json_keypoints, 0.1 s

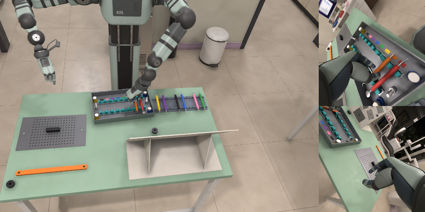R 414 -369 140, 0 0 -100, 94 33 0, 13, tips 12 21 104, 12 58 106, 5 37 62, -8 33 55. L 479 20 41, -3 23 -97, -10 97 24, 8, tips 12 -25 104, 13 -54 105, 6 -36 58, -8 -33 55. Base. Camera 1339 -84 1048, -62 17 -77, 14 98 11
{"right": {"points": [414.1, -369.0, 260.4, 398.7, -374.2, 140.4, 430.1, -363.0, 140.5], "thumb": [12.4, 21.3, 104.4], "index": [12.4, 57.8, 105.7], "middle": [5.2, 36.6, 62.4], "ring": [-8.2, 33.5, 55.4]}, "left": {"points": [482.6, -7.7, 157.3, 477.4, 33.8, 44.0, 480.2, 7.1, 37.4], "thumb": [12.5, -24.9, 104.2], "index": [12.8, -53.9, 105.3], "middle": [5.5, -36.5, 58.1], "ring": [-8.1, -33.4, 54.8]}, "base": [0.0, 0.0, 0.000]}

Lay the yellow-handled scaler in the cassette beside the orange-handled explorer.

{"right": {"points": [413.9, -368.8, 260.6, 398.7, -373.9, 140.5, 429.7, -362.9, 140.7], "thumb": [12.3, 21.4, 104.4], "index": [12.6, 57.7, 105.8], "middle": [5.1, 36.7, 62.6], "ring": [-8.1, 33.5, 54.7]}, "left": {"points": [482.2, -2.4, 188.3, 477.4, 38.8, 74.8, 480.2, 12.1, 68.4], "thumb": [12.4, -24.5, 104.3], "index": [12.8, -53.7, 105.3], "middle": [5.5, -36.5, 59.4], "ring": [-8.2, -33.7, 54.6]}}
